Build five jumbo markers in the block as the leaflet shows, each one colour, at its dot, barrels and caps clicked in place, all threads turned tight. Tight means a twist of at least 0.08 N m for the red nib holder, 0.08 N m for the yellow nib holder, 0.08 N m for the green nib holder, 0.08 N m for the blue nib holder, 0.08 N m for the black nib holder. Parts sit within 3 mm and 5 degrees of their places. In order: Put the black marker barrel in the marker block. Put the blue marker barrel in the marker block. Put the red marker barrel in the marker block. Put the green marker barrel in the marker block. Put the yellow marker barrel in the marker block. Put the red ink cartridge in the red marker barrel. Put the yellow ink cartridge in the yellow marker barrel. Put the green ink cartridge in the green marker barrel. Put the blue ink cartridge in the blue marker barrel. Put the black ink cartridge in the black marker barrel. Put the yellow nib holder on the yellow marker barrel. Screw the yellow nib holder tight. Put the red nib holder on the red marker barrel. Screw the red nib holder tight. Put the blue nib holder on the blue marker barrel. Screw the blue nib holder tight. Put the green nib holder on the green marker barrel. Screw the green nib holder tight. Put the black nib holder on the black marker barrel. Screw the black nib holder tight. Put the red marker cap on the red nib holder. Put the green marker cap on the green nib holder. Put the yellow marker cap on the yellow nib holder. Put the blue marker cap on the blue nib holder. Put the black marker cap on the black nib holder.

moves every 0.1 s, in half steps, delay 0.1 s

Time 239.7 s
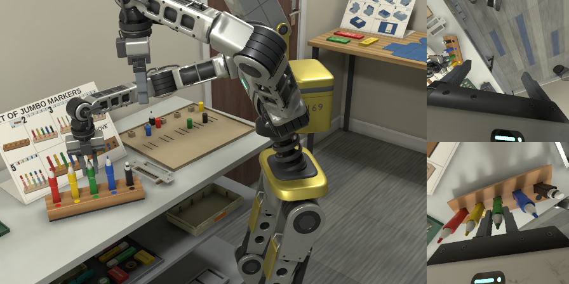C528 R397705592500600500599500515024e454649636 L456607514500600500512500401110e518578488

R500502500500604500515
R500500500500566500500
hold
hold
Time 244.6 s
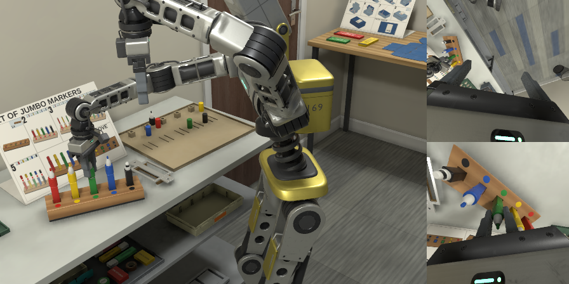C528 R397705592500600499457500410024e453646637 L456607514500600500512500401110e518578488

R500500500500612500500
R500500498500612498500
R500500498500612498500
R501500498500610500500
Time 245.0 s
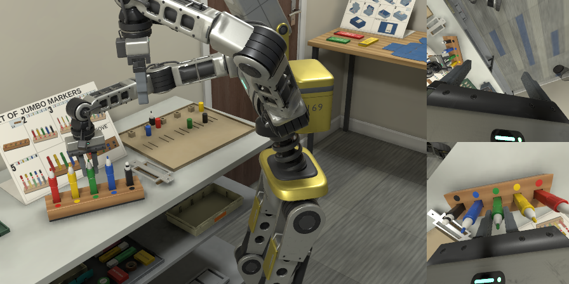C528 R397705592500600499404500471024e453646637 L456607514500600500512500401110e518578488

R502502500500610500500
R500502500500612500500
R500502500500612500500
R500502500500612500500
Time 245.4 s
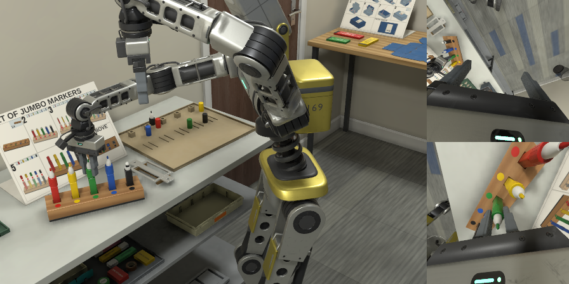C528 R397705592500600500413500550024e453647637 L456607514500600500512500401110e518578488

R500502500500612500500
R500502500500612500500
R500502498500612500500
R500502498500612500500
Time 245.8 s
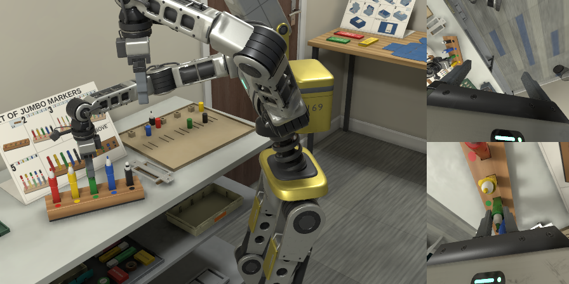C528 R397705592500600500478500598024e453647637 L456607514500600500512500401110e518578488

R500502500498612500500e501514498
R500502500498610500500
R500502500500610500500
R500502500500612500500
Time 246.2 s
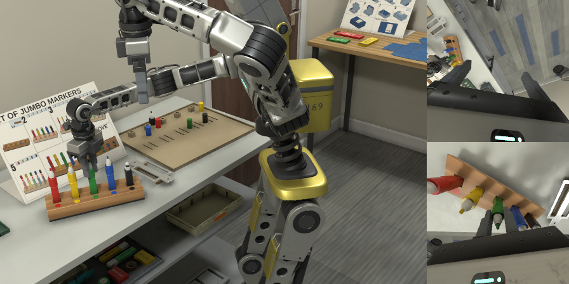C528 R397705592500600500556500583024e454649636 L456607514500600500512500401110e518577488

R500502500500612500500
R498502500500612500500
R500502500500612500500
R500502500500612500500
